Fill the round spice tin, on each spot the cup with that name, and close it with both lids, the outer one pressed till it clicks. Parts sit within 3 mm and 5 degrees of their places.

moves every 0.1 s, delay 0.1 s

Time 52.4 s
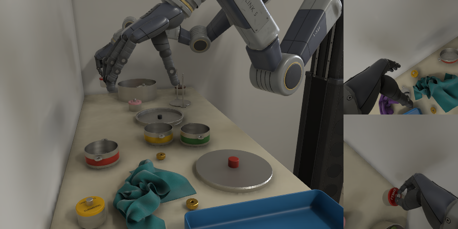C519 R426558565491597523403496478002t515534624i517558626m507544564r490541558l478541552e531526573 L486526381497600500598503521096t515512623i521394624m504394625r487393622l472396602e560531412

R520496547500496499500
R520498547500496500500
R520499547500496500500e515500519
R520499547500496500500e514498519
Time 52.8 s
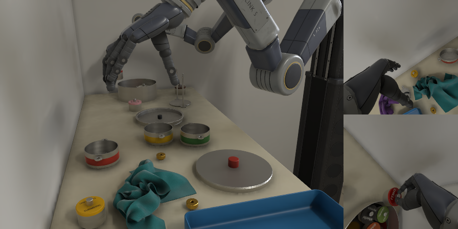C519 R436555588490597522404496472002t515534624i517558626m507545564r490542558l478541552e541528584 L486526381497600500598503521096t515512623i521394624m504394625r487393622l472396602e560531412

R520500547500497500500e512497516
R518503543500498500500e510498513
R516508537500498500500e508498510
R511511524
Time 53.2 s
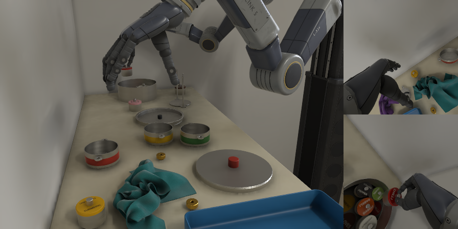C519 R444557607489597521405496468002t515534624i517558626m507545564r490542558l478541552e546528590 L486526381497600499598503521096t515512623i521394624m504394625r487393622l472396602e560531412

R506510510
R502506502t502509498
hold
hold
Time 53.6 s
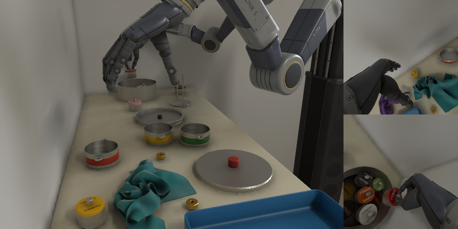C519 R446561612489597521406496467002t516534625i517558626m507545564r490542558l478541552e547528590 L486526381497600499598503521096t515512623i521394624m504394625r487393622l472396602e560531412

hold
R502499499
hold
hold
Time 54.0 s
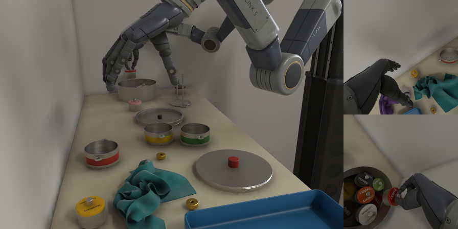C519 R446561612489597521406496467002t516534625i517558626m507545564r490542558l478541552e547528590 L486526381497600499598503521096t515512623i521394624m504394625r487393622l472396602e560531412

hold
R502508500
R502519500
R502529500
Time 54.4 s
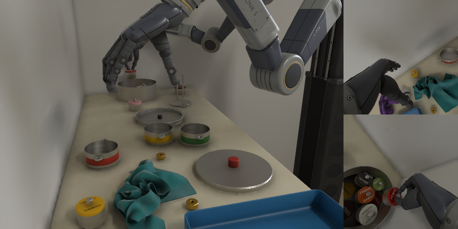C519 R446564612489597521406496467002t516534625i517558626m507545564r490542558l478541552e548529589 L486526381497600499598503521096t515512623i521394624m504394625r487393622l472396602e560531412

R501534500
R501534499
R502528499
R503519499
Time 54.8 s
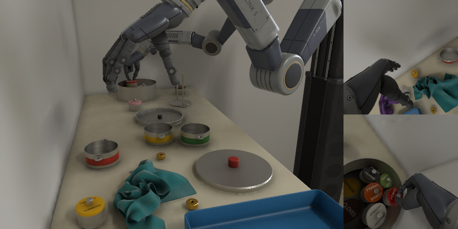C519 R446578612489597521406496467002t516534625i517558626m507545564r490542558l478541552e548532586 L486526381497600499598503521096t515512623i521394624m504394625r487393622l472396602e560531412

R503511499
R502504500
R502501500
hold
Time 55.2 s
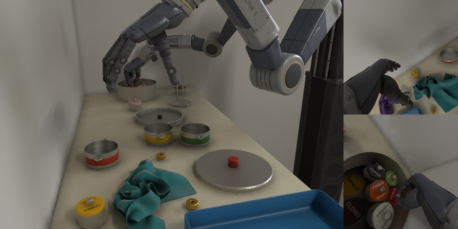C519 R447583612488597522406496467002t516534625i517558626m507545564r490542558l478541552e548533585 L486526381497600499598503521096t515512623i521394624m504394625r487393622l472396602e560531412

hold
R501499500500501500500t501505499i500496499
R501499499500502500500t500499500i500499500
R501498499500502500500t500498500i500501500
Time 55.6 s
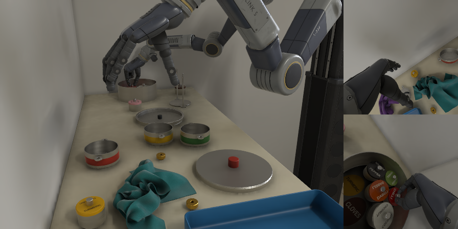C519 R447583612489597522405496468003t516534625i516559626m507545564r490542558l478541552e548533585 L486526381497600499598503521096t515512623i521394624m504394625r487393622l472396602e560531412

R501497499500502500500t500497500i500502500
R502488500t500497500i500504500
R503479500500502501500t500493500i499508500m500500502r500500502l500500502
R506480501498506501500t500493499i499508499m500498504r500500503l501498503
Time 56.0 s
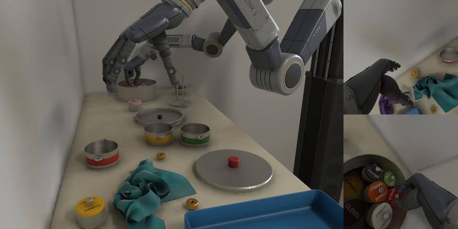C519 R447578612489597522404496471010t516529625i516564626m507545564r490542558l478541553e549533586 L486526381497600499598503521096t515512623i521394624m504394625r487393622l472396602e560531412

R509487501497512501500m500498505r500499504l500499502
R510492501496515501500t499498500m500498505r500500504l501498503
R509495501496517501500m500501506l501498503
R508498501496517500500r500500502e506505497
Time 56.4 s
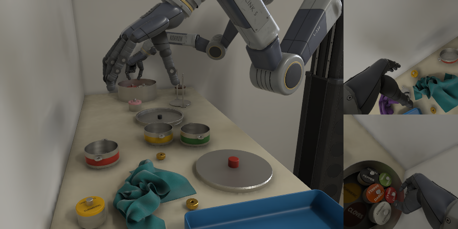C519 R450574613492598519401493492016t515524625i516569625m507542571r490542563l479539557e553537584 L486526381497600499598503521096t515512623i521394624m504394625r487393622l472396602e560531412

R508499501496517500500m500500502r500500502l500500502
R508499502496517501500m499500501
R508499501495517501500r500499501
R508499501495517501500r500499501l500500501
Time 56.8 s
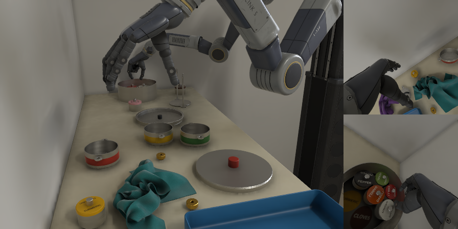C519 R454574613495599513402493518017t515524625i516569625m506543574r490541565l479539559e555539582 L486526381497600499598503521096t515512623i521394624m504394625r487393622l472396602e560531412

R508499501496517501500i499500500
R508500501496517500500
R508500501496517500500r500500501
R508501501496517501500
